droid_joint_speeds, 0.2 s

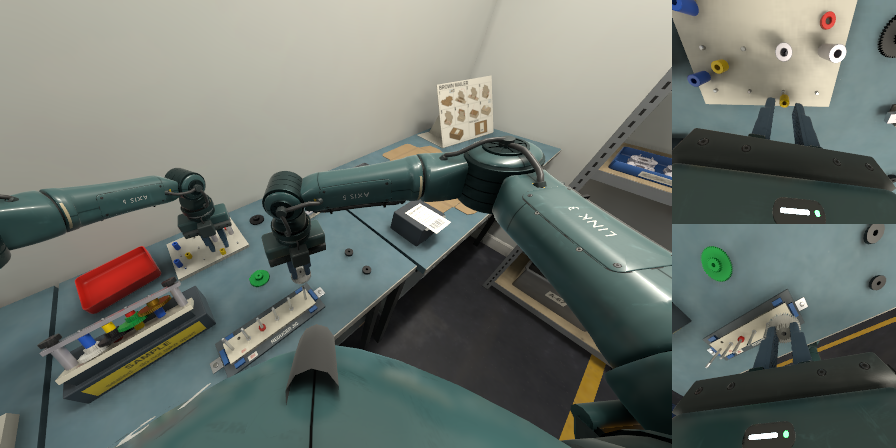R joints 89 6 -99 92 -92 81 -112, 400 53 121, 0 0 -100, 32 -95 0, 18. L joints 85 41 -107 69 -87 70 -129, 553 300 51, 0 1 -100, 39 -92 -1, 26. Torso joints 433. Base. Camera 111 -6 544, 71 -5 -70, -7 -100 0

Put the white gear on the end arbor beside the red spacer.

[0.08, -0.46, 0.13, -0.02, 0.11, 0.13, 0.53, 1.00, 0.00, 0.00, 0.00, 0.00, 0.00, 0.00, 0.00, 0.77, 0.000, 0.000, 0.000, 0.00]
